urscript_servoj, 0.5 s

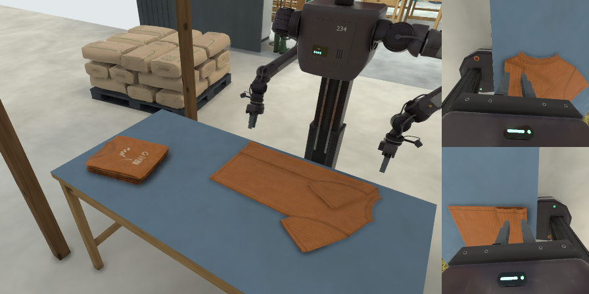R joints -64 -8 31 125 -39 -39 -77, 128 -328 121, 27 0 -96, -96 0 -27, 24. L joints 18 88 -113 126 25 -35 -14, 128 324 122, 26 0 -97, 97 0 26, 24. Torso joints 945. Base. Camera 1375 351 962, -67 -48 -57, -57 82 -1
servoj([-1.1234, -0.1447, 0.5433, 2.1755, -0.6769, -0.6826, -1.3521]) # right
rq_move(199) # right
servoj([0.3066, 1.5375, -1.9708, 2.1999, 0.4419, -0.6144, -0.2513]) # left
rq_move(199) # left
set_torso([0.945])
set_base([0.000, 0.000, 0.0000])

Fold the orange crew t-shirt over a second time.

servoj([-1.0301, -0.0828, 0.5450, 2.2024, -0.7711, -0.8289, -1.2143]) # right
rq_move(161) # right
servoj([0.4165, 1.5606, -1.8472, 2.2604, 0.1078, -0.6942, -0.0650]) # left
rq_move(153) # left
set_base([0.000, 0.000, -0.0003])
